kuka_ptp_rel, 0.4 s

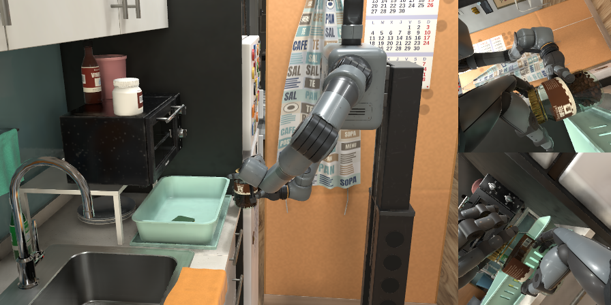R joints -1 33 -71 104 88 56 22, 386 12 72, 59 80 1, 80 -59 -3, 74, tips 14 2 124, 28 92 125, 6 94 125, -17 94 121. L joints 30 69 -84 118 6 24 -43, 392 17 153, 64 -69 -34, 71 70 -8, 95, tips 17 10 123, 29 -101 125, 6 -103 125, -18 -103 121. Torso joints 860. Camera 252 1530 689, 12 -95 -29, -99 -12 -2

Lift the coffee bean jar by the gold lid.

R: GRIP(58.9)
L: PTP_REL {A1 -0.04, A2 0.03, A3 0.02, A4 0.05, A5 -0.01, A6 -0.01, A7 -0.03}
L: GRIP(85.7)
L: SET_thumb({thumb_x 0.0, thumb_y -2.9, thumb_z 0.3})
L: SET_index({index_x 0.1, index_y -2.6, index_z -0.2})
L: SET_middle({middle_x 0.0, middle_y 6.1, middle_z 0.0})
L: SET_ring({ring_x 0.4, ring_y 5.0, ring_z -0.1})
